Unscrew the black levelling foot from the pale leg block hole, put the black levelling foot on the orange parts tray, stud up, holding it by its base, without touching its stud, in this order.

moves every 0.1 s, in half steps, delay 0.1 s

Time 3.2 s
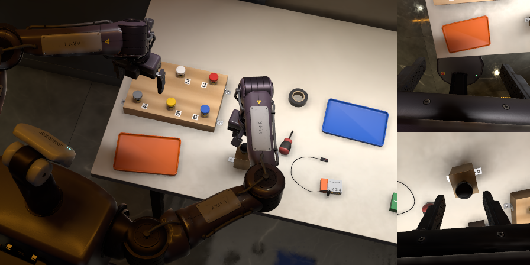C562 R536933474500600500408500539055e536852402 L461876489500600500592500461110e390799463

hold
hold
R495498497
R493496496
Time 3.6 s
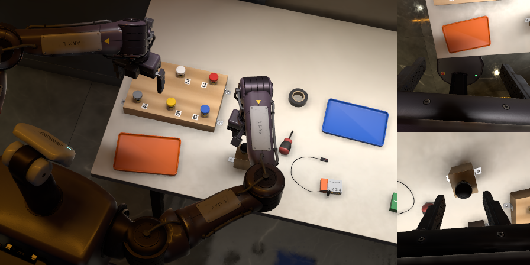C562 R536933474500600500408500539055e536852402 L461876489500600500592500461110e390799463

hold
hold
hold
R498510499500500500497
R500522500500500500492e493500512
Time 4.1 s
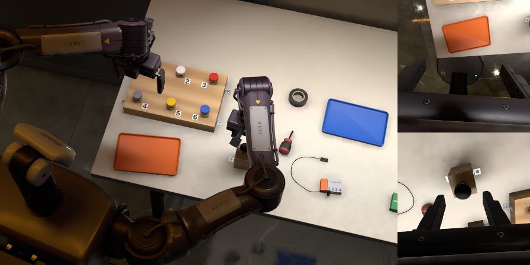C562 R535933474500600500408500539055e536852402 L461876489500600500592500461110e390799463

R501532498e493496514
R498534499500500500490e492500516
R496528498e492500516
R496516498e493502512
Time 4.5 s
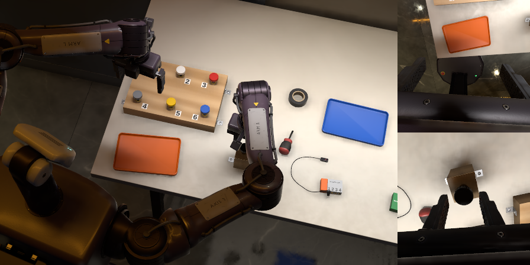C562 R536940474500600500408500539045e535851403 L461876489500600500592500461110e390800462

R498504499e494498506
hold
hold
R496498498500500500460
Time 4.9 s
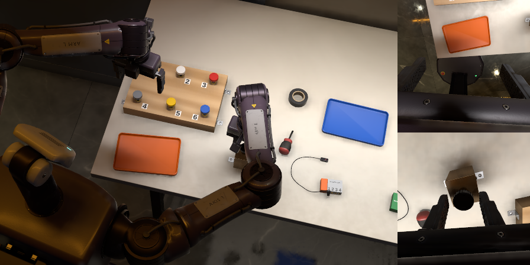C562 R536943474500600500408500539045e535851404 L461876489500600500592500461110e390800462

R496498498500500500460
R498498499500500500460
hold
R497498496501500498466
hold
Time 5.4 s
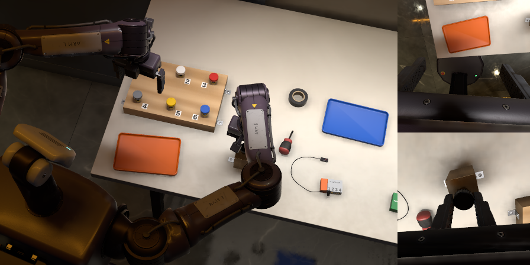C562 R536943474500600500408500539029e535851404 L461876489500600500592500461110e390800462

R496498498500498500500
R496498498500484500500e493488512
R496498498500464500500
R496496498500434500500
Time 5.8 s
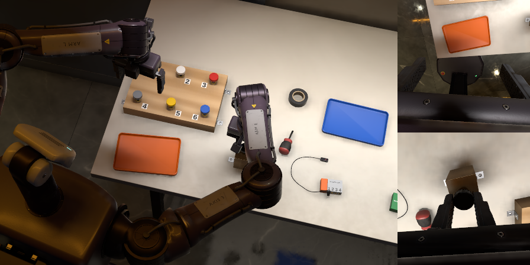C562 R536943474500600500406500534029e535850404 L461876489500600500592500461110e390799462

R496496498500410500500
R496496498500398500500e491478513
R497496496500394500500
R497496496500394500500
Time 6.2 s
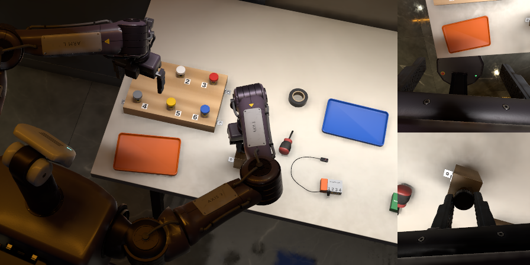C562 R536943474500600500404500473029e535846405 L461876489500600500592500461110e390800462

R497496496500394500500
R496496498500392500500
R498496499500394500500
R498496499500394500500
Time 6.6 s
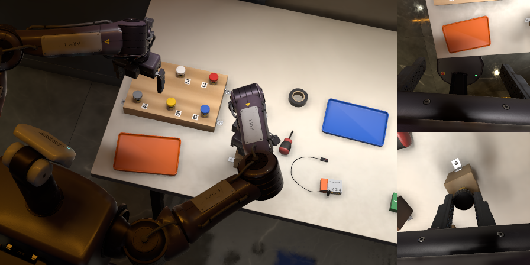C562 R536942474500600500454500411029e534842406 L461876489500600500592500461110e390800462

R498496499501392498500
R498494499501392498500e497502505
R498494499500394500500
R498494499500394500500e497500505
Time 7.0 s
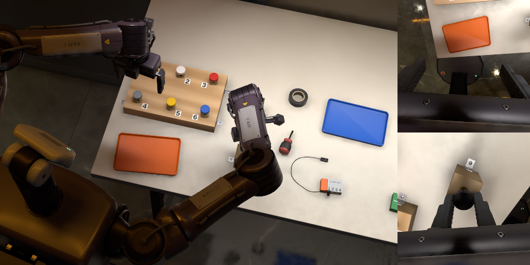C562 R536942474500600500534500406029e533840406 L461876489500600500592500461110e390800462

R498494499501392498500e497506505
R498494499500392500500
R498494499500394500500e494498508
R497494501502394501500e497508505
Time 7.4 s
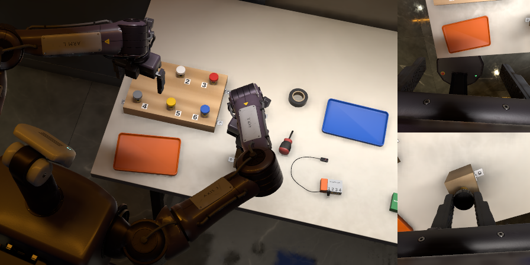C562 R536942474500600499592500460029e533839407 L461876489500600500592500461110e390800462

R497494501502392501500
R497494501502394501500e497502505
R496494500500402500500
R496494500500426500500e497506505
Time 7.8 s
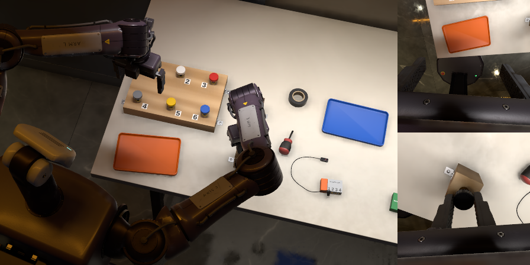C562 R536942474500600499592500539029e533840407 L461876489500600500592500461110e390799462

R496494500502452501500
R496494500502476501500
hold
hold
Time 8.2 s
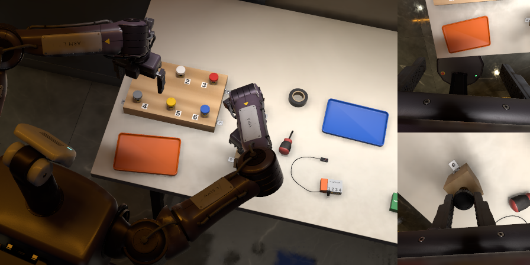C562 R536942474500600500569500572029e533840407 L461876489500600500592500461110e390799463

R496494500500500500511
hold
hold
hold
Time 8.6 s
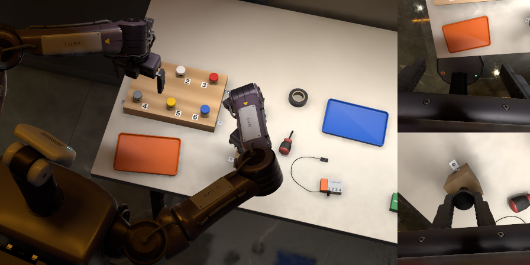C562 R536942474500600499568500573030e533840407 L461876489500600500592500461110e389799463

hold
hold
R500500496500504500500
R497498496500518500500
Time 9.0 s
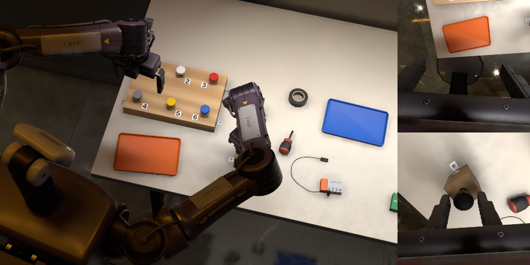C562 R536942474500600500569500573040e533839407 L461876489500600500592500461110e390799463

R497498496500536500500
R496498498500564500500
R496498498500588500500
R496498498500600500500
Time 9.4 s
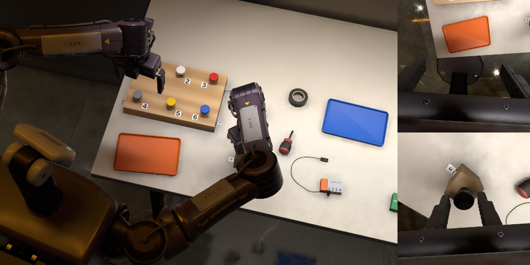C562 R536942474500600500591500542040e533841406 L461876489500600500592500461110e390800462

R499500497500606500500
R499498497500608500500
R496498498500608500500
R496498498500606500500e499510506
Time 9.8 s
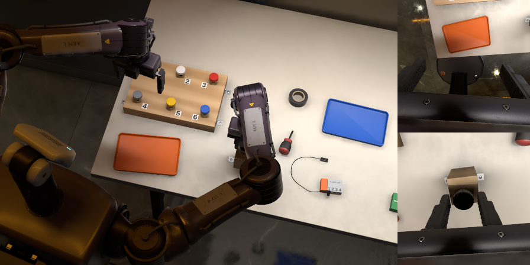C562 R536942474499600500593501464040e535846404 L461876489500600500592500461110e390799462

R496498498498606499500
R497496501498606499500e495500513
R496500498500608500500
R496498498501608498500e497500505
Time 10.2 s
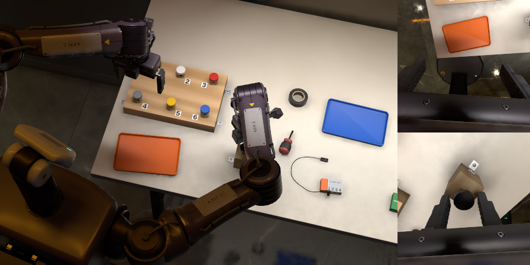C562 R536942474499600500537500407040e535848404 L461876489500600500592500461110e390800462

R497498496500608500500
R496498498500606500500e495500509
R497500496498606499500e493498512
R498496499500608500500e497498510
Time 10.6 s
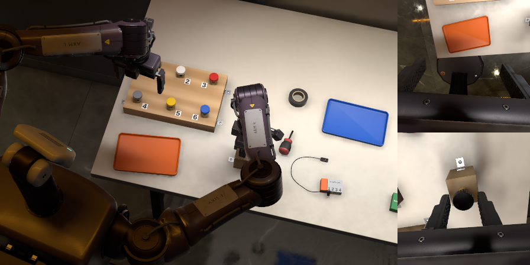C562 R536942474500600500458500409040e535848404 L461876489500600500592500461110e390800462

R498498499500608500500
R496500498500606500500e495504509
R497498496500606500500e497496510
R496496498500606500500e497500510
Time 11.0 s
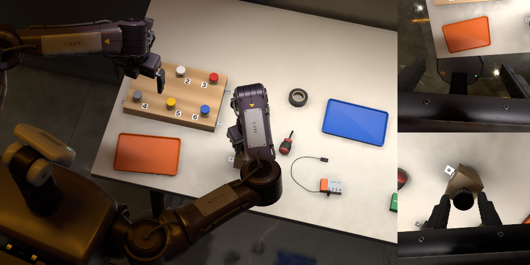C562 R536942474500600500405500469040e535848404 L461876489500600500592500461110e390800462

R496498498500598500500e497506510
R496498498500574500500
R498498499500548500500
R499498497500524500500
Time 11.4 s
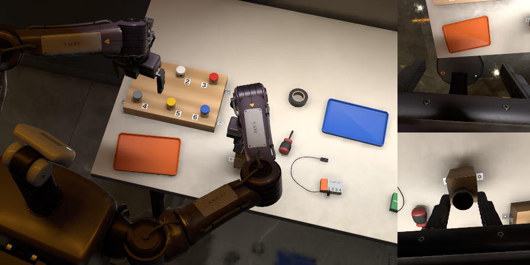C562 R536942474500600500405500533040e535848404 L461876489500600500592500461110e390800462

hold
hold
R496498498500500500460
hold
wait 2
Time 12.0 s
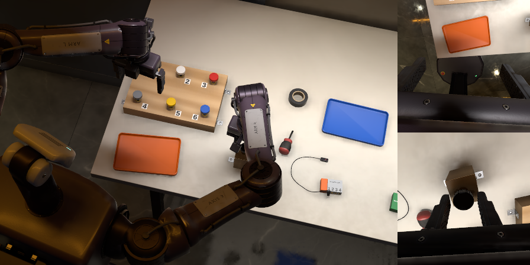C562 R536942474500600500408500539040e535849404 L461876489500600500592500461110e390800462

hold
hold
R496498498500496500500
R496498498500484500500
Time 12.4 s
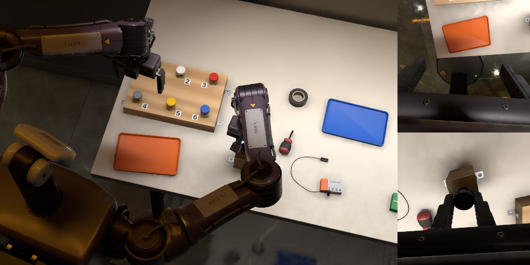C562 R536942474500600500408500539029e535849404 L461876489500600500592500461110e390800462

R496498498501466498500
R496498498501436498500e496486512
R496498498500410500500
R496498498500398500500
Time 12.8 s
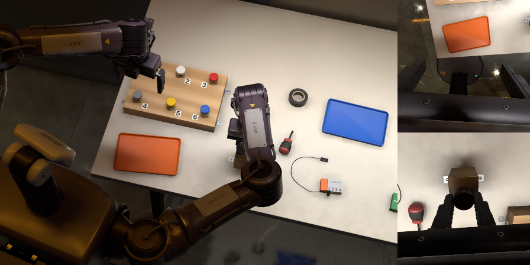C562 R536942474500600500401500512029e535847404 L461876489500600500592500461110e390799463

R496498498501394498500
R496498498500392500500e491478513
R496496498500392500500
R496496498501394498500
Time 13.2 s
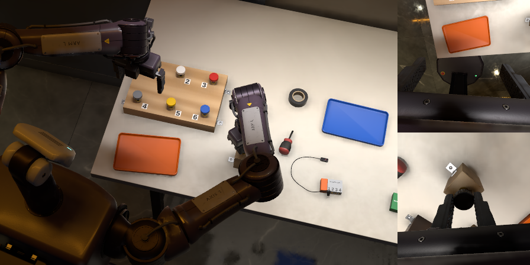C562 R536942474499600500423500437029e534843405 L461876489500600500592500461110e390799463

R496496498501394498500
R498496499500394500500e493494510
R498496499500392500500e497504505
R498496499501394498500
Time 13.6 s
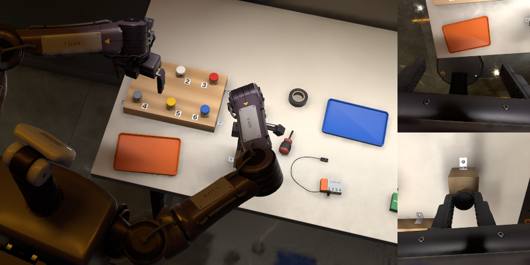C562 R536942474499600500493500400029e533839407 L461876489500600500592500461110e390800462

R498496499500394500500e497502505
R498496499500392500500
R498496499502392501500e498504504
R498496499502394501500e498508504
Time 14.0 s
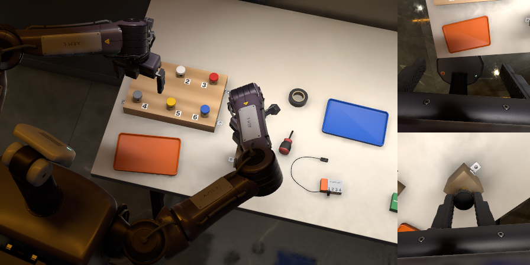C562 R536942474500600500568500427029e533839407 L461876489500600500592500461110e390800462

R498496499500394500500e497506505
R496494498500392500500
R496494498502392501500e498504504
R496494498500396500500
